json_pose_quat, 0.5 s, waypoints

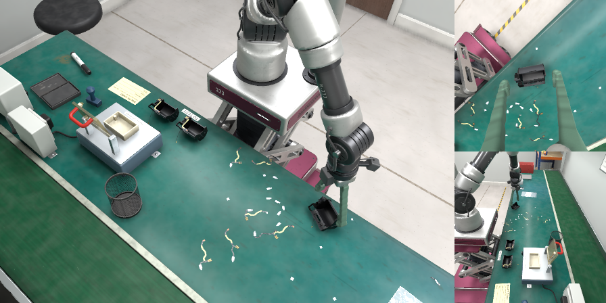R 267 407 68, -7 3 -100, 49 87 -1, 96. Camera 883 546 982, -49 -38 -78, -64 77 2
{"arm": {"position": [0.267, 0.407, 0.068], "rotation": [0.038, -0.255, -0.966, -0.006], "gripper": 0.096}}

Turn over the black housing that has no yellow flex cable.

{"arm": {"position": [0.267, 0.408, 0.032], "rotation": [0.054, -0.269, -0.961, -0.011]}}
